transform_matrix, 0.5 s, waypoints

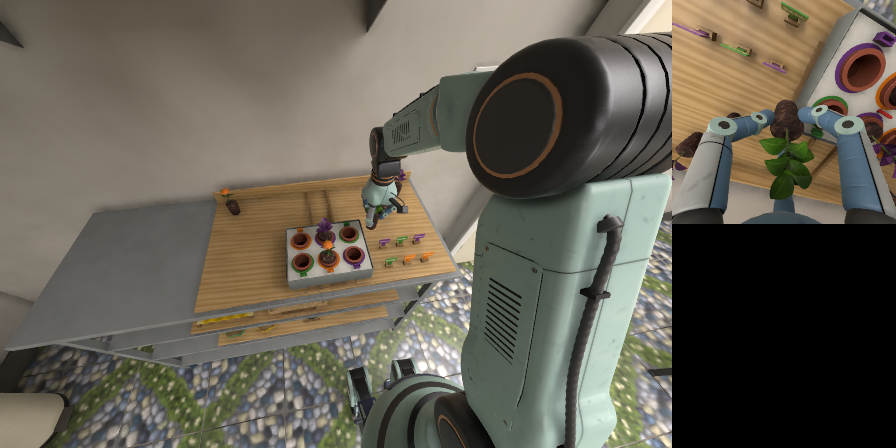R 466 10 135, 0 0 -100, 13 99 0, 34, tips 0 -21 147, 23 13 146, -24 14 146. Base. Camera 48 198 668, 60 -10 -79, -16 -99 0
matrix: -0.992 0.127 0.001 0.466 0.127 0.992 -0.003 0.010 -0.002 -0.002 -1.000 0.135; gripper: 0.034; thumb: 0.000 -0.021 0.147; index: 0.023 0.013 0.146; middle: -0.024 0.014 0.146
base: 0.000 0.000 0.000

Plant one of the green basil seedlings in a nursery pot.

matrix: -1.000 0.006 -0.005 0.457 0.006 1.000 -0.002 0.078 0.005 -0.002 -1.000 0.143; gripper: 0.019; thumb: 0.000 -0.011 0.142; index: 0.009 0.005 0.141; middle: -0.011 0.006 0.141
